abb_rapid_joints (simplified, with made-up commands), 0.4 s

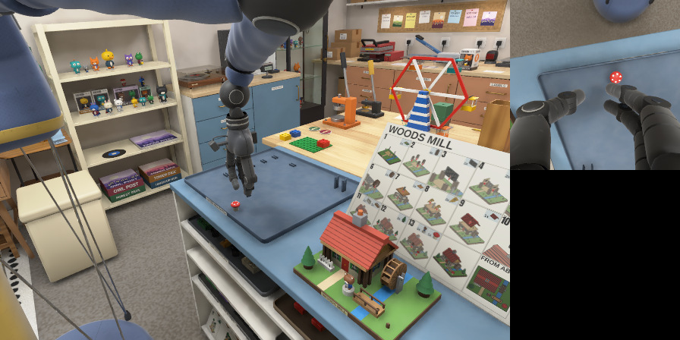R joints 75 72 -98 128 -74 -19 76, 503 -427 111, 1 0 -100, 39 92 0, 31, tips 0 -27 177, 15 26 178, -15 26 178. Torso joints 850. Camera -47 -1036 544, 63 64 -43, 69 -72 -7
MoveAbsJ [74.5,72.2,-98.3,127.7,-74.1,-19.0,76.2], v10, fine, tool0;
g_MoveTo 30.8;
Set_thumb [0.0,-27.3,176.5];
Set_index [15.2,26.2,178.3];
Set_middle [-15.2,25.8,177.9];
Set_torso [849.8];

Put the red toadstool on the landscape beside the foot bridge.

MoveAbsJ [72.3,66.4,-98.4,126.3,-74.2,-20.7,82.5], v150, fine, tool0;
g_MoveTo 30.7;
Set_thumb [0.0,-27.1,176.4];
Set_index [15.2,27.1,178.2];
Set_middle [-15.2,25.6,177.9];
